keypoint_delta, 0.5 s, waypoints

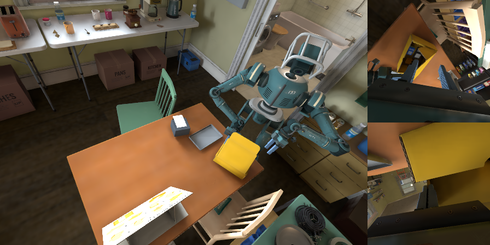R 468 1044 731, -58 13 -81, 81 -2 -59, 2. L 680 908 616, -37 89 -27, -21 -37 -91, 52. Base. Camera 1147, 12 76 64, 99 -16 0

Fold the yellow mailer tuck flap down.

R500500499503501499495501504 L353473537534528522574510512 B500500500
